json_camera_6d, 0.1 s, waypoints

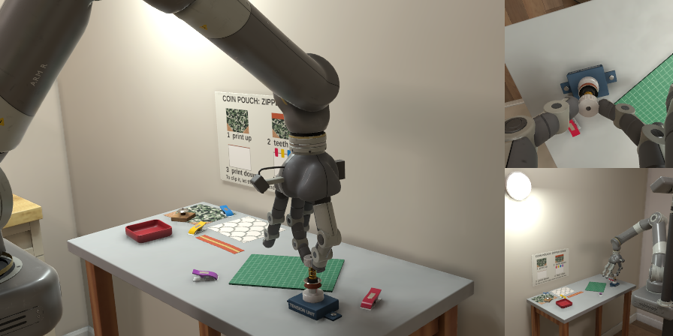R 99 143 1008, 6 97 23, -41 -19 89, 19, tips 0 -23 176, 30 103 173, 0 20 178, -30 95 176. Base. Camera 476, -6 -97 -23
{"arm": {"position": [0.099, 0.143, 1.008], "rotation": [-0.910, 0.145, -0.387, -0.410, -0.190, 0.892], "gripper": 0.019, "thumb": [0.000, -0.023, 0.176], "index": [0.030, 0.103, 0.173], "middle": [0.000, 0.020, 0.178], "ring": [-0.030, 0.095, 0.176]}, "base": [0.000, 0.000, 0.000]}

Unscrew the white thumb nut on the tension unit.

{"arm": {"position": [0.099, 0.143, 1.008], "rotation": [-0.301, 0.238, -0.924, -0.952, -0.021, 0.305], "gripper": 0.005, "thumb": [0.000, -0.014, 0.172], "index": [0.030, 0.108, 0.170], "middle": [0.000, 0.007, 0.173], "ring": [-0.030, 0.095, 0.176]}, "base": [0.001, 0.000, 0.000]}
